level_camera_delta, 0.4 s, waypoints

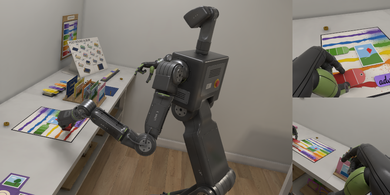R 52 503 1661, -35 82 -46, -89 -44 -10, 50, tips 15 2 124, 15 91 125, 6 44 74, -10 40 66, -21 39 60. L -278 661 1220, 1 83 56, 100 0 -3, 11, tips 15 -29 125, 16 -64 126, 7 -45 63, -10 -43 56, -22 -42 51. Base. Camera 727, 6 36 93, 99 -16 0

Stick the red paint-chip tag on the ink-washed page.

R500500500500500500499t500501500i500501501m500500499r500500499l500500500 L502524500500509500489t501491498i501510497m500500501r500500500l501500500 B500500500
